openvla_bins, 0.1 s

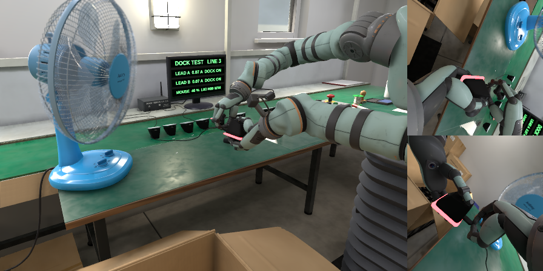R 50 -14 751, -22 96 15, -72 -6 -69, 0, tips 14 32 90, 16 45 92, 5 37 58. L 86 -18 716, -36 -36 86, 29 -92 -26, 38, tips 13 -14 104, 18 -65 106, 4 -65 105. Camera 1118, -1 -94 -33

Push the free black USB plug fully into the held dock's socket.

128 129 127 128 128 128 0 128 126 130 128 130 130 128 128 127 128 128 128 128 128 128 73 128 128 128 128 128 128 128 128 128
